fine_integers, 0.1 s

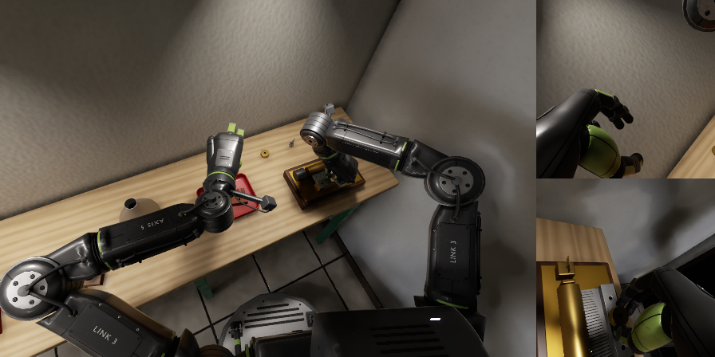R 483 -147 88, 1 0 -100, -40 -92 -1, 18, tips 12 30 124, 24 65 125, 6 62 125, -10 43 56, -22 42 51. L 519 146 212, 64 -9 -76, -75 16 -65, 42, tips 15 -19 124, 24 -75 126, 6 -75 125, -10 -40 66, -22 -39 59. Base. Camera 111 175 799, 47 -15 -87, -12 -99 10
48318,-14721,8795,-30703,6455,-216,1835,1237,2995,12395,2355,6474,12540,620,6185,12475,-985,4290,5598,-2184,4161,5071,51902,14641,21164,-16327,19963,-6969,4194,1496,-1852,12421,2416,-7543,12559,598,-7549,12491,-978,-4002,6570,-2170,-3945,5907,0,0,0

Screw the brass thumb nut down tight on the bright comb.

48366,-14760,8802,-30692,6529,-229,284,2354,4906,11690,2119,5207,12132,530,5694,12184,-1008,4240,5586,-2114,4077,5116,51938,14645,21145,-16326,19964,-6962,4206,1485,-1864,12421,2416,-7594,12536,595,-7556,12489,-978,-4005,6584,-2155,-3944,5910,-1,-5,-2
